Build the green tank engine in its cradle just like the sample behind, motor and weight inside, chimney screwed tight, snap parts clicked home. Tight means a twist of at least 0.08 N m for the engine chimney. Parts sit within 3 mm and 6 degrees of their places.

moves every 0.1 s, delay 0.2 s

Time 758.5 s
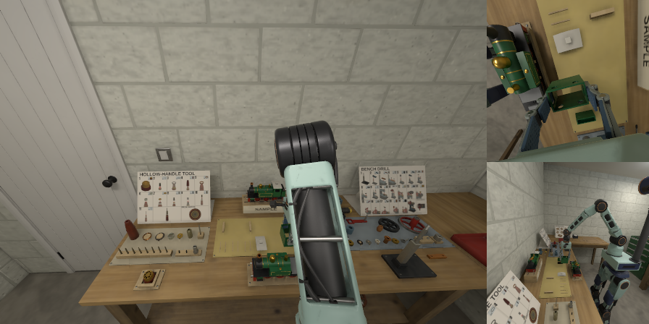C529 R551659369500600501494499600071e525529309

R504485469
R504498463499501500500
R505506461499501500500
R504511466499501500500
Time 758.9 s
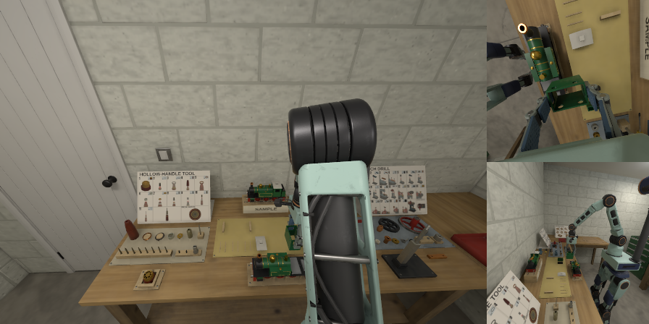C529 R552652355500600500495500600071e527521296

R503520479
R501526491
R500523498
R501515500
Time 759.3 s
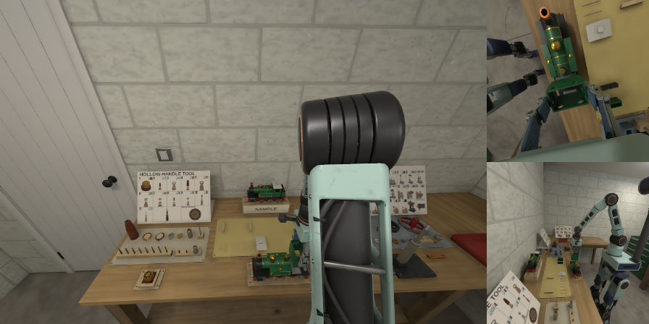C529 R554660345500600499496501600071e528521297

R500509500
R500506500
R500504500
R500502500
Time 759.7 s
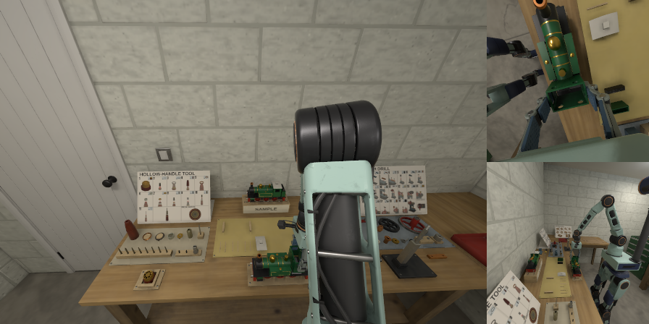C529 R554665345500600499496501600071e529523301

hold
R500501500
hold
hold
hold
